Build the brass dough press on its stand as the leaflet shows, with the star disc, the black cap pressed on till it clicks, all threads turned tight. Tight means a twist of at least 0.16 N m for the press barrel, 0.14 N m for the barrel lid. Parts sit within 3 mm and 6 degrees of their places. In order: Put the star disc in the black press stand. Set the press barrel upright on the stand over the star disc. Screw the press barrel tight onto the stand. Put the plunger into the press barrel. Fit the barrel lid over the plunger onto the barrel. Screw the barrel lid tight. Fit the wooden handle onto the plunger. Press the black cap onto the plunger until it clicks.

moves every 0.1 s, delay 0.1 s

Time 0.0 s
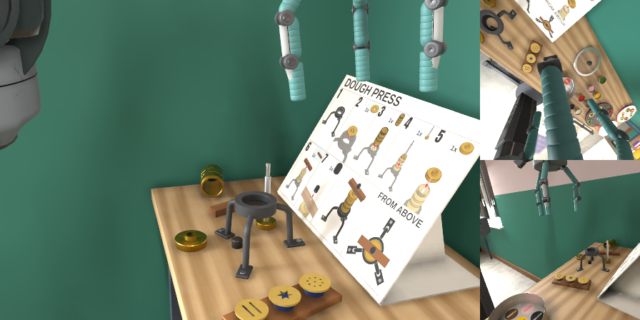C520 R534522377513599493596490527128e485435341

hold
B500502499
B500508495
B500517491
B500526486
B500535482
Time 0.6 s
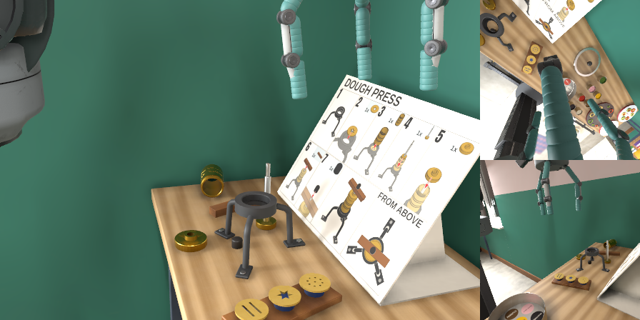C520 R534522379512599493596490525128e485435343

B499542478
B498548474
B497554470
B495560468
B493564466
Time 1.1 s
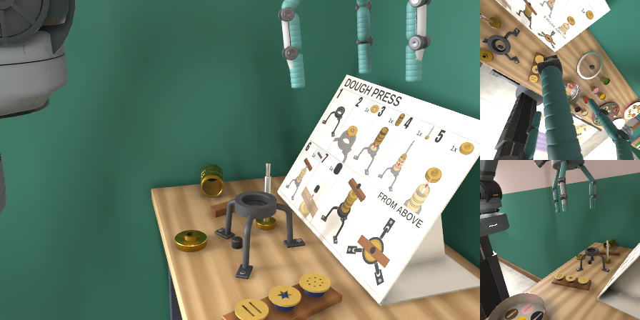C520 R536522392512599492598490516128e484435360

B492567464
B490569463
B487569462
B485569463
B484568463
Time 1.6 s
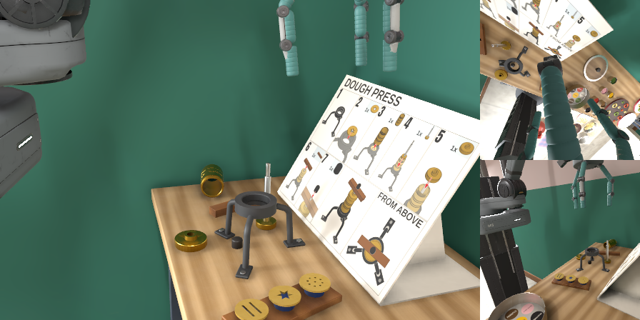C520 R536522413510599490599490501128e480435391

B483564464
B482560466
B482555469
B482550472
B483544475
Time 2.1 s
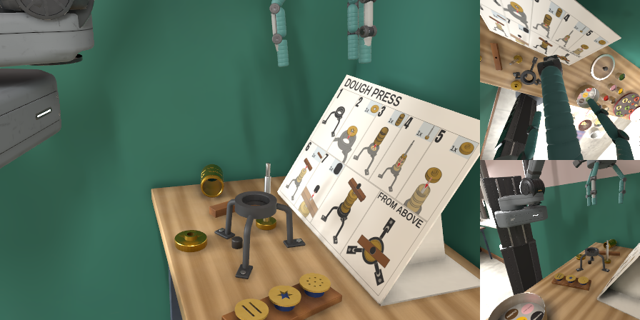C520 R535522429509599489599490489128e476435414

B485537478
B487530482
B490522487
B494514492
B497506496
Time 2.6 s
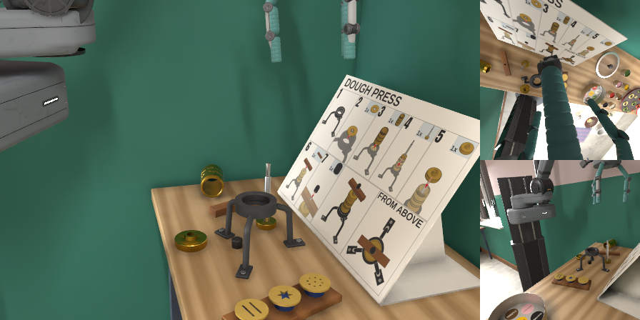C520 R533522436508599488598490483128e473435424

hold
hold
hold
hold
hold
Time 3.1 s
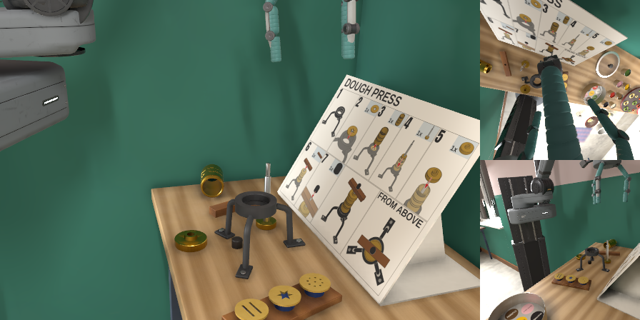C520 R533522436508599488598490483128e473435424

hold
hold
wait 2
R500503500
R500508500e500508500
R500515500e500516500
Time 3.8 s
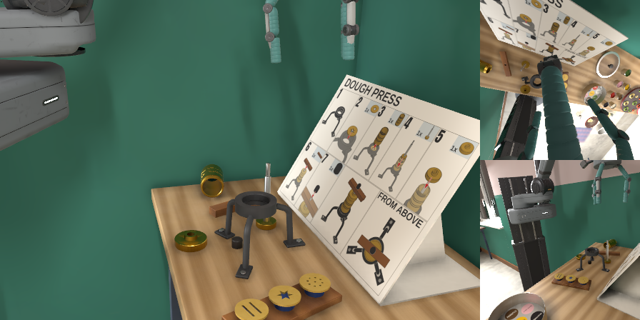C520 R533523436508599488598490483128e473435424

R500520500e500521500
R500525500e500522500
R500526500e501522500
R500523500e500521500
R500521500e500520500
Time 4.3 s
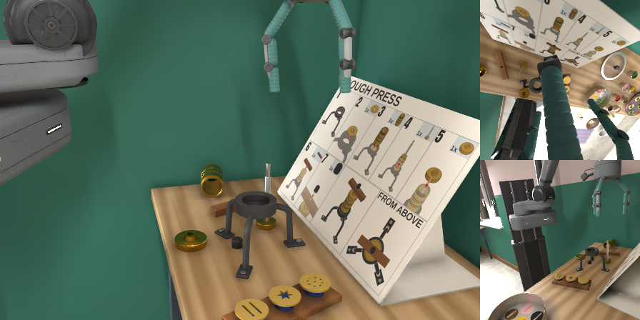C520 R533536436508599488598490483128e474448425

R500521500e500520500
R500519500e500520500
R500518500e499520500
R500519500e499520500
R500521500e500521500
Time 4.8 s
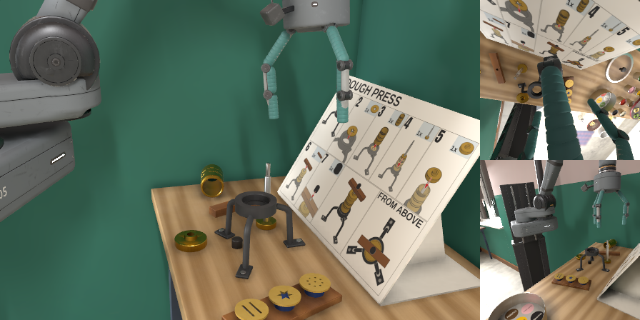C520 R533546436508599488598490483128e474457425

R500521500e500521500
R500521500e500521500
R500520500e500521500
R500518500e499521500
R500513500e499519499
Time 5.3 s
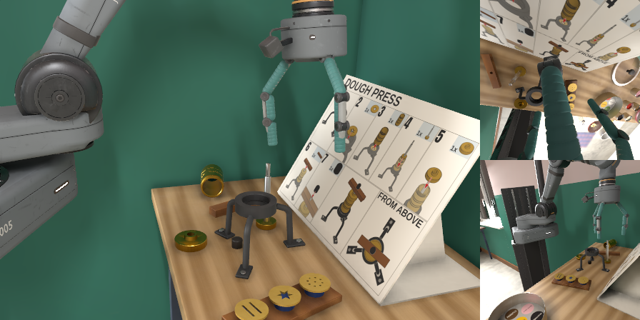C520 R533557436508599488598490483128e474468425

hold
hold
hold
hold
hold
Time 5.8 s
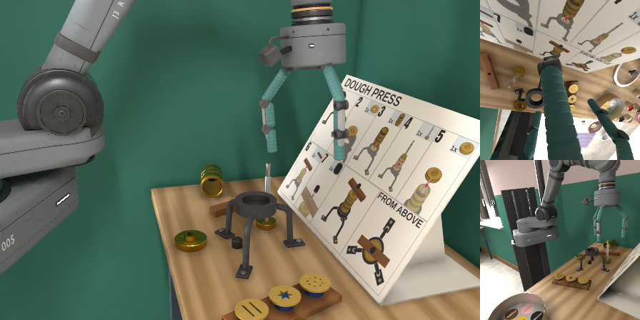C520 R533559436508599488598490483128e473473424

R498501494500500499500
R496502487500499497488
R494506480501498494500
R493512477502497491477
R493515477501496490500
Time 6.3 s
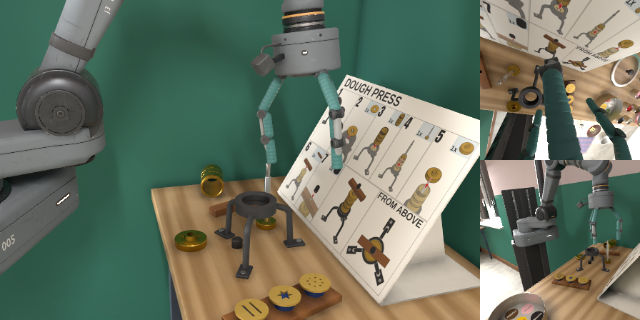C520 R531562428517598490597482485114e466469420

R493515478501496490479
R493514480501496491500
R493514481501496493483
R494514482500495496500
R494514482500495499481
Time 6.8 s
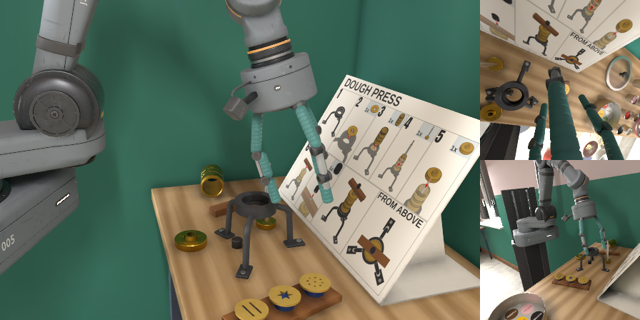C520 R528570417532595494594468493083e457466414

R494514482500496500500
R493515482500496501483
R493515482501495503500
R493515482501495505484
R493517481501496508500
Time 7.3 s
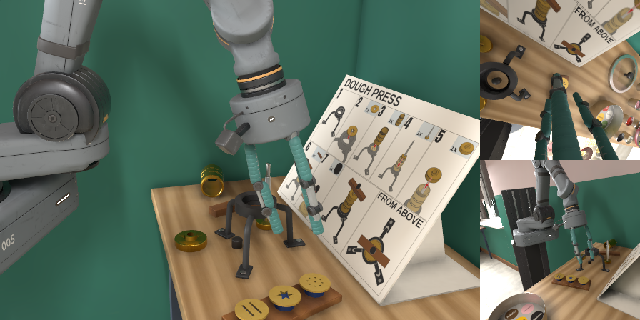C520 R524578407529596498596471501056e461466406

R491519480500496511500
R489523477501495517500
R488527474502495520500
R492526479501496515500
R495520488500498507500
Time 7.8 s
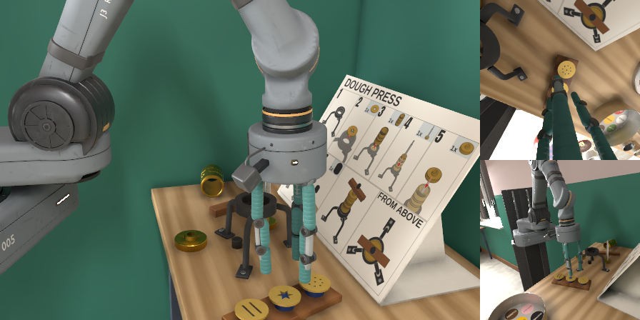C520 R520591395502600500600498509051e480472396

R496510497
R498503499
hold
hold
hold
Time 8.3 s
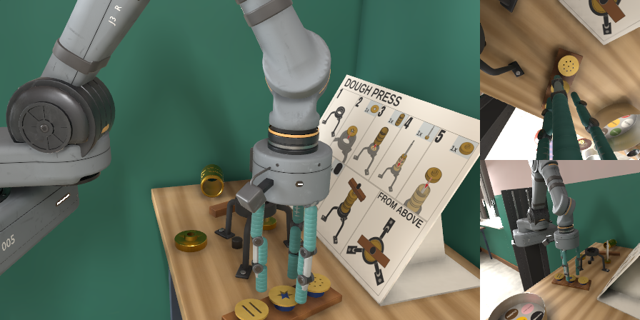C520 R519594394500600500600500509051e482473395

R501504500
R501508500
R501509500501501500500
R500508500
R500504499500500500500
hold
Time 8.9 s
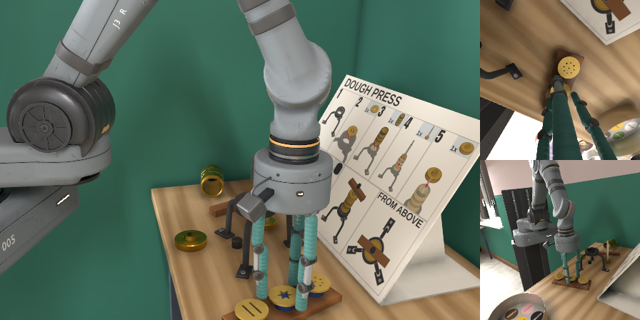C520 R519597394500600501600500508051e485475395

R500500500
R500500500500500500489
hold
hold
hold
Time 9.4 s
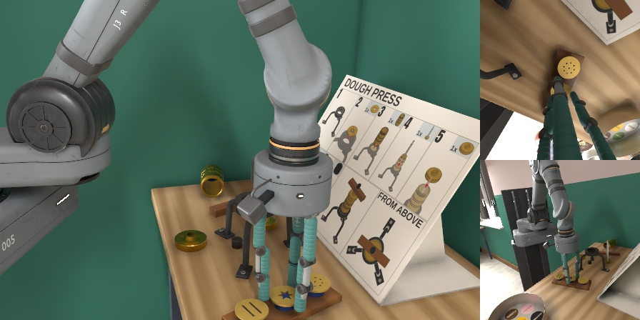C520 R519597394500600500600500509045e485475395

hold
R500500500500500500494
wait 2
R500491502500500498500
R500480505501500495500
R499471514503500489500
R497468523505500483500
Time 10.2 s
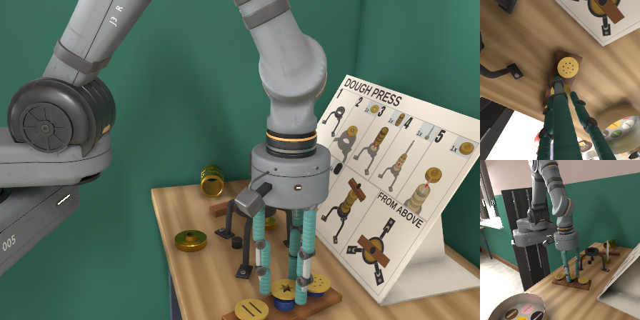C520 R519592396506600501599494508045e476470396

R495470532505500483500e446483515
R493475539504500487500
R493480543
R492483544500500502500
R490486545497500512500
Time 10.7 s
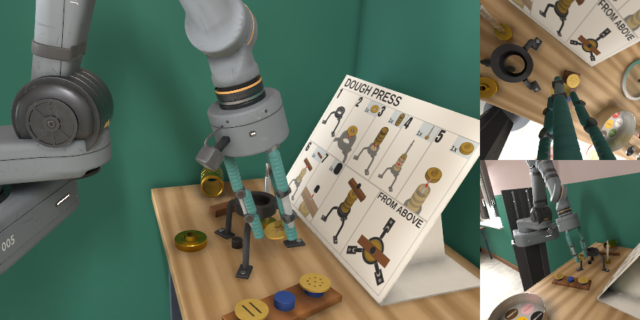C520 R516579413528596508596472507045e456465403

R489489544495500518500
R490494539495500518500
R492499533497500514500
R494506523499500508500
R497510512
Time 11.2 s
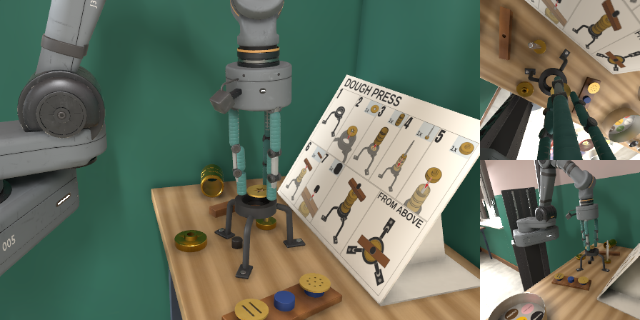C520 R510574435501600500600499508045e463468420

R499508504
R500503501
hold
hold
hold
R500503499
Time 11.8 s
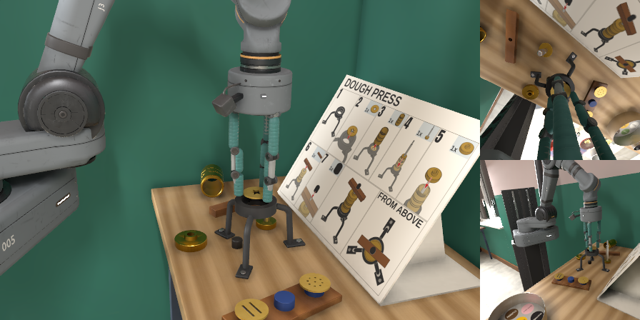C520 R509577438500600500600500508045e464468420

R499505499
R499506500
R500504500
R500502500
R500501500500499500510
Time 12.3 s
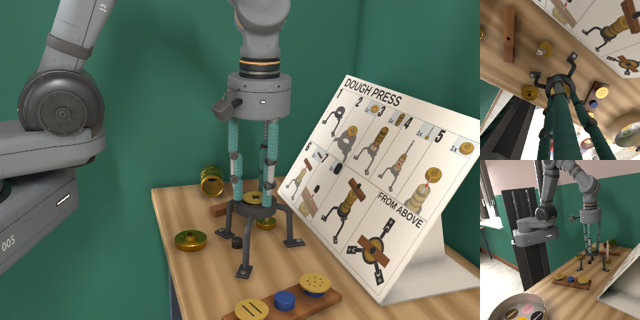C520 R509579437500600500600500508045e465469421

R500501500500499500509
hold
hold
hold
hold
R499490504502502499500
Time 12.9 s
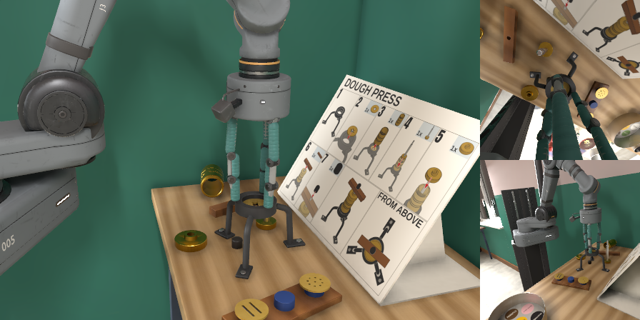C520 R509579437500600500600500509054e465469421

R497480510505503496505
R493479523510505493500
R487484536514508491510
R484491547516511492500
R481497552516512495510
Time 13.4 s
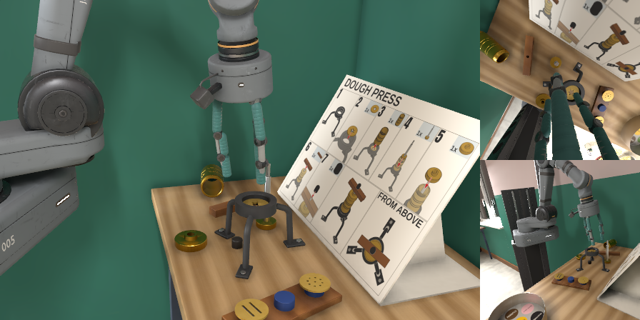C520 R504570452513597519599488495066e450465418

R480502553513513501500
R479506553509514506509e497502526
R480509553504514511500
R479512552500513513500
R481518547498512513500
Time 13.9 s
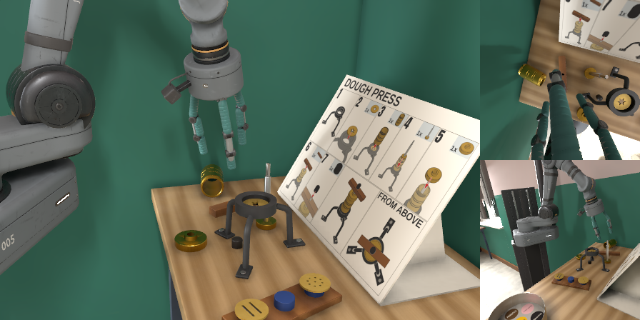C520 R492574480508596527595501469078e449467433

R484522540498510512500
R490523528499507508500
R495520515500503504500
R498511505500501501500
R500503501
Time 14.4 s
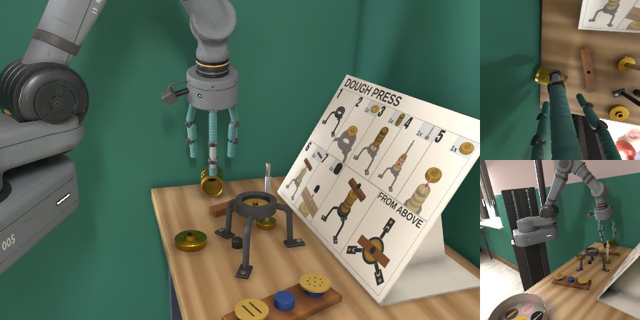C520 R487584493498597523590512458078e455473446

hold
hold
hold
R500509503
R500518506501500500500
R500525508
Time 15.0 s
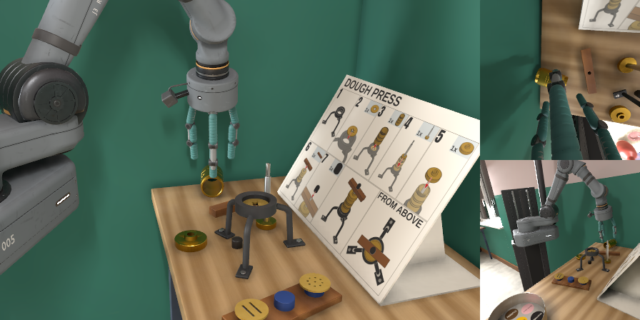C520 R487585493498597524590512458078e456473447

R500527507
R499523506
R499516505
R500511503
R500508502
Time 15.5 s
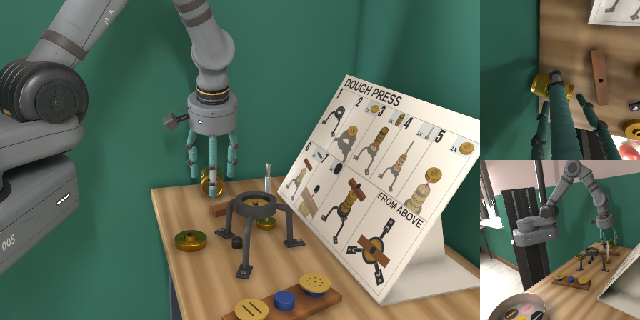C520 R487598497498597524590512458078e462480455

R500505501
hold
hold
R500499500500500500473
hold
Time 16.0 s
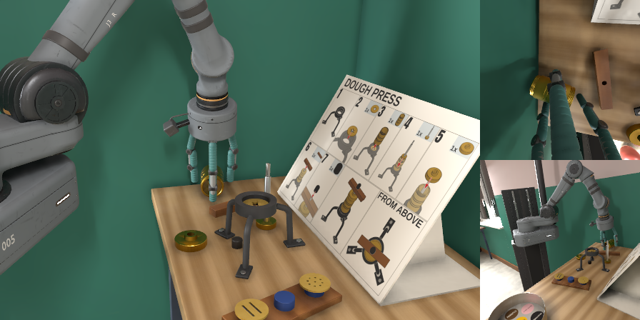C520 R486600497498597524590512458078e463481455

hold
hold
hold
hold
hold
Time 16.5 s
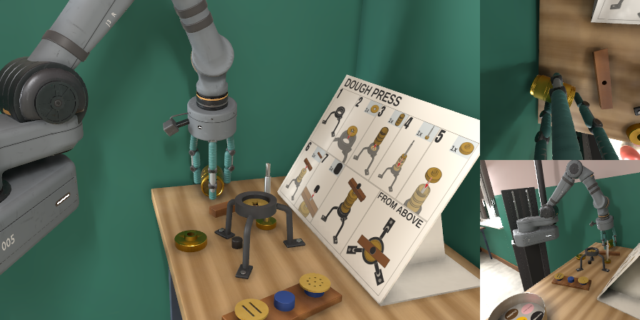C520 R486600497498597524590512458062e463481455

hold
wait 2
Re507500495
hold
Re508500493
hold
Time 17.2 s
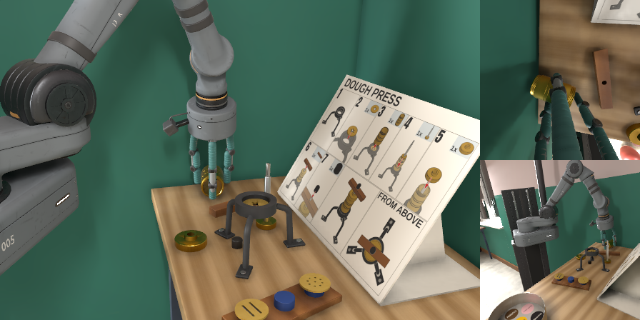C520 R487600497498597524590512458062e465480453

Re506501493
hold
Re506503492
hold
Re504504492
